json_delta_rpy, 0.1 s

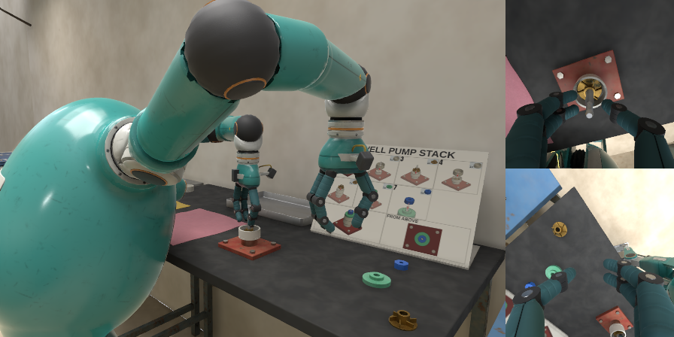R 330 -422 171, 1 0 -100, -95 30 -1, 39, tips 0 -29 145, 12 27 146, -12 27 146. L 338 -77 83, 0 1 -100, -10 -99 -1, 33, tips 0 26 144, 12 -26 146, -12 -23 145. Base. Camera -121 -859 356, 51 84 -15, 86 -52 1

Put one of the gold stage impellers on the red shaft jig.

{"right": {"grip": 0.32}, "left": {"position": {"x": 1.5, "y": 5.9, "z": 19.9}, "grip": 0.54, "index": {"index_x": 0.0, "index_y": -1.0, "index_z": -1.2}}}
